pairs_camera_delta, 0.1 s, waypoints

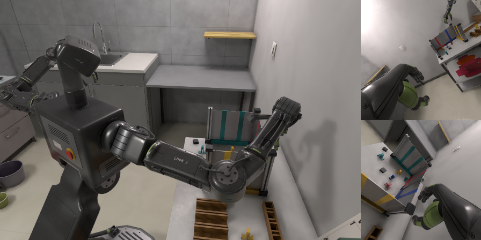R 358 85 879, 21 86 47, 12 -50 86, 45, tips 15 17 124, 24 77 125, 6 77 125, -10 41 66, -21 38 59. L -498 -211 1274, 35 80 49, -94 33 12, 44, tips 15 -17 124, 23 -76 125, 6 -76 125, -10 -40 66, -21 -39 60. Base. Camera 793, 0 -87 -50

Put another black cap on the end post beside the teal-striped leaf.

R: position x=+1 y=+1 z=-1 rotation rx=-0.3 ry=+0.3 rz=+0.5 grip=+1 thumb thumb_x=+0 thumb_y=-1 thumb_z=+0 index index_x=+0 index_y=+0 index_z=+0 middle middle_x=+0 middle_y=+0 middle_z=+0 ring ring_x=+0 ring_y=+0 ring_z=+0 little little_x=+0 little_y=+0 little_z=+0 | L: position x=+1 y=+0 z=-1 rotation rx=+0.0 ry=-0.1 rz=-0.2 grip=+1 thumb thumb_x=+0 thumb_y=+0 thumb_z=+0 index index_x=+0 index_y=+0 index_z=+0 middle middle_x=+0 middle_y=+0 middle_z=+0 ring ring_x=+0 ring_y=+0 ring_z=+0 little little_x=+0 little_y=+0 little_z=+0 | base forward=+14 left=+23 turn_left=-3.3
